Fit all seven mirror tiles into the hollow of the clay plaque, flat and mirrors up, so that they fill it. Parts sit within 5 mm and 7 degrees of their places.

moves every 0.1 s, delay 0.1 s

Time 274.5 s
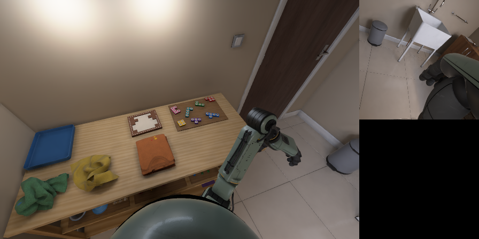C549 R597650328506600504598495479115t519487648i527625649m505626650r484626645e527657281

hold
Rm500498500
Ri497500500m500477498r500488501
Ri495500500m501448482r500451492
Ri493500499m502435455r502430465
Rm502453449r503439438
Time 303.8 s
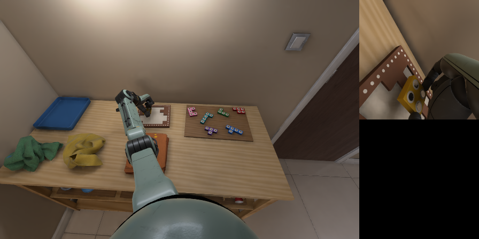C549 R450682427545589499502500600028t521524632i522588631m508554576r487552567e463624318

hold
R500500499
R500500497
R500500495499500501500
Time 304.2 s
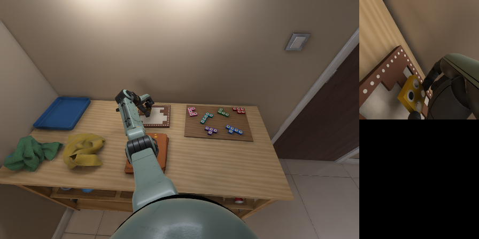C549 R450682426545589499502500600028t523524631i522589632m508554576r487552567e463625318

R501501495499500502500
R501502495
R501502496499500501500
R500503498
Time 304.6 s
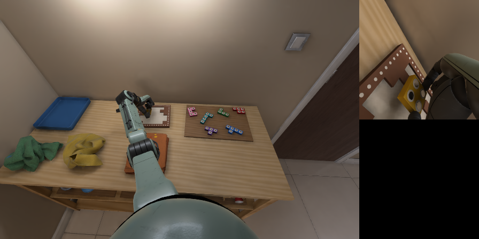C549 R450683424543590498502501600028t523524631i522589632m508554576r487552567e464628316

R500503500
R500502500
R500502500
R500504500
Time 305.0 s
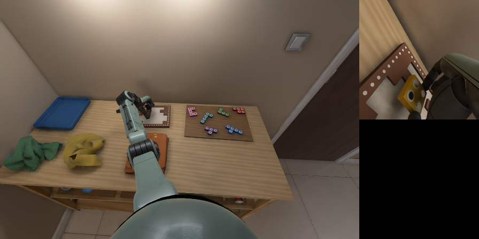C549 R450684424543590498502502600028t523524631i522589632m508554576r487552567e464628316

R500505500
R500505500
R500505500
R500505500
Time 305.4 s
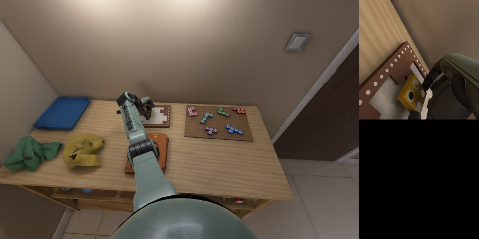C549 R450686424543590498502502600028t523524631i522589632m508554576r487552567e464628316

R500505500
R500505500
R499505500
R499504501
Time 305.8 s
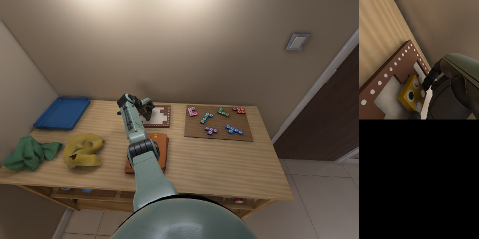C549 R450688424543590498502502600028t523524631i522589632m508554576r487552567e464627316

Rt499509497
hold
hold
Rt500506499i501494499
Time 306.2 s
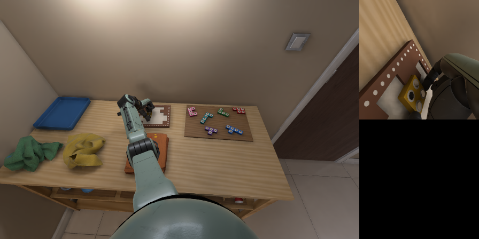C549 R450690424543590498502502600028t521524630i522589632m508554576r487552567e463627317

Rt500502500i500498500
Rt501500501i500500501
Rt500499502i500500502
Rt499500502i500500502
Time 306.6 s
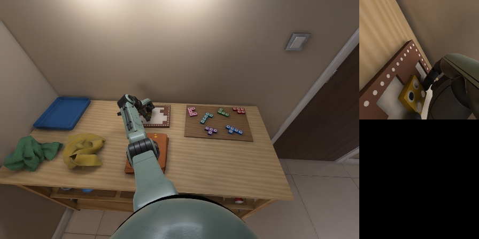C549 R450689424543590498502502600030t522523631i522590633m508554576r487552567e463627317

hold
hold
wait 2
R500500500t499500503i499501502
R499499500t500501502i499501503
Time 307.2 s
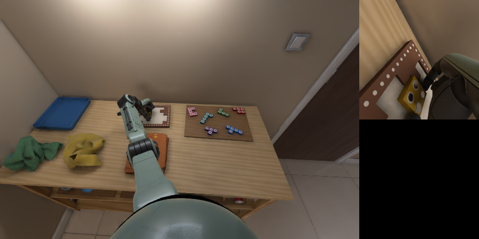C549 R450689424543590498502502600031t520522633i521590634m508554576r487552567e463627317

R499498500t500500502
R499497500i499501502
R499497500t500499501
R499497500t501499501
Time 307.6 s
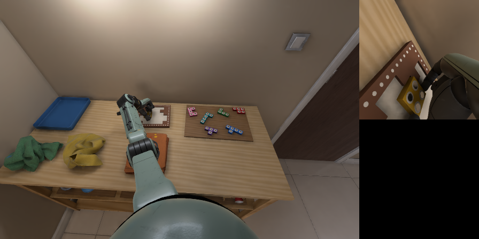C549 R450689424543590498502502600032t520522636i521592637m508554576r487552567e463627317

R500494500t500499500i500500499m500500501r500499501
R500489500t500498499i500501499m500499506r500498506
R501484500501501501500m500499507
R502481500502501501500m500500507r500499506
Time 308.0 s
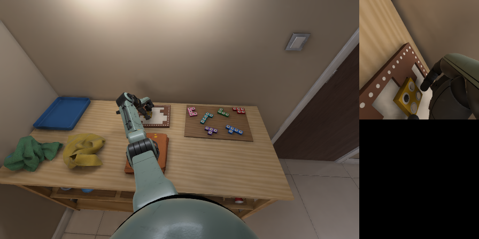C549 R449685424542591498502501600033t521520636i521592637m508553579r487550571e463628316

R506479501504502504500t500499500i500501500m500500507r500499506
R512479501507504507500m500499506r500499506
R519482501511507511500t500499500m500499505r500499504
R525486501514509514500r500499502
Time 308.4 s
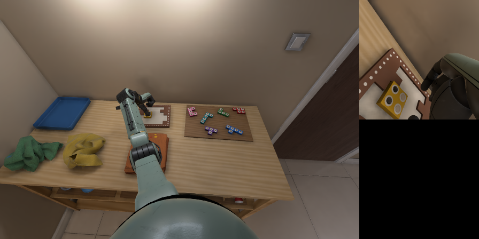C549 R452677425537593503505495600034t521520635i520593637m508553587r487549577e466632313

R532491501518512517500
R537496500521514520500
R540500499521515521500
R542501498520515520500
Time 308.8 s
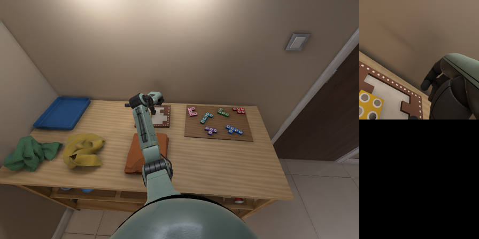C549 R464672426514596524526473593035t521519635i521593637m508552589r487548579e477646303

R543502498517516517500
R543502497513517514500
R542501496509517512500
R542501495506517509500
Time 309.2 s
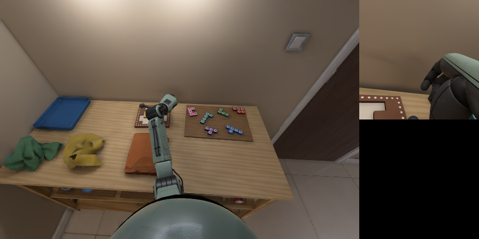C549 R484672425498587548559462571035t521519635i521593637m508552589r487548579e487656291

R543501494503518507500
R543501493500518506500
R543500492499518506500
R543500491499518506500
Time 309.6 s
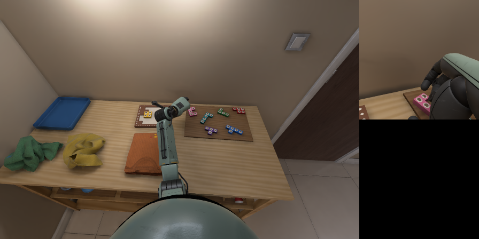C549 R503672422501585552580468551035t521519635i521593637m508552589r487548579e491656291

R543500489499518506500
R543500488499518505500
R543500487500518505500
R543500486500518506500
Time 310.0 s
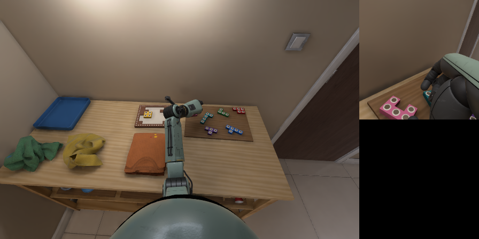C549 R520672418506586551592475531035t521519635i521593637m508552589r487548579e494655293

R542499485498518506500
R542499484496518505500
R541501483493519505500
R540503482490519507500
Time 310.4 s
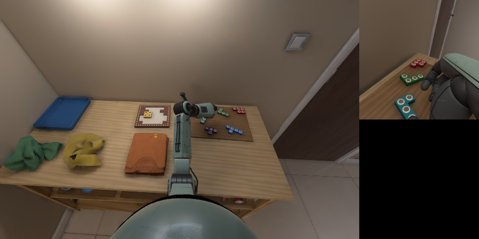C549 R539672410512587547599484505035t521519635i521593637m508552589r487548579e499653296

R539504482487519508500
R539507481483519508500
R536509482482517509500
R532509482482516510500
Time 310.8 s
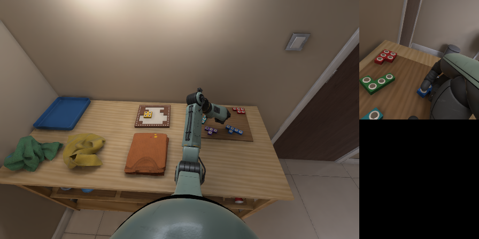C549 R559675400511597523597495475035t521519635i521593637m508552589r487548579e509642309

R528509483483515509500
R523508486486512507500
R519507488488510506500
R516506490490509506500
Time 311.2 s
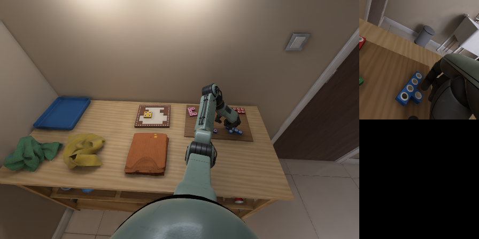C549 R569679392501600502590499457035t521519635i521593637m508552589r487548579e517631318

R514505491491508505500
R509503493494505503500
R504501497497502502500
R501501499
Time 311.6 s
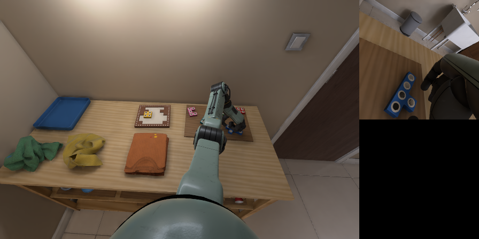C549 R574682387493599488585500447035t521519635i521593637m508552589r487548579e524617326

hold
hold
R500500500t500501499i500500499
R500502499t501504493i501496493
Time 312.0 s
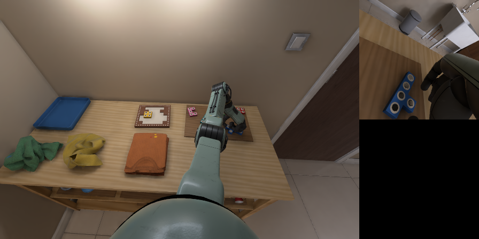C549 R575682387492599488585500447035t521519635i521593637m508552589r487548579e524617326

R501506498500501500500t501505494i501495494
R501509498t501504495i501495495
R501511498t501503499i501496499
R501512499i501495500
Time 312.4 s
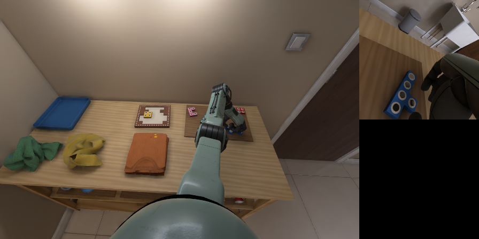C549 R575684387492599488584500446028t522524629i522589630m508552589r487548579e525616326

R500511499t500502500
R500509500i500498500
R500507500t500502500
R500503501t500502499i500498499m500500499
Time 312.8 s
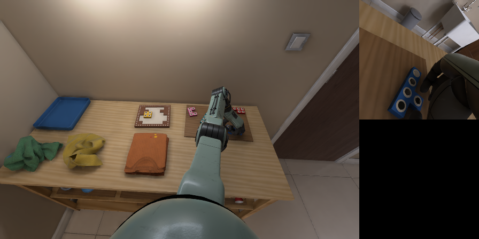C549 R575690386492599488584500446023t522526629i523584630m508552589r487548579e525615326

Rt500501500i500500501m500500501
R500500500i500499500m500500501
Rt500501500i500501500m500500501
hold
Rt500502500i500498500
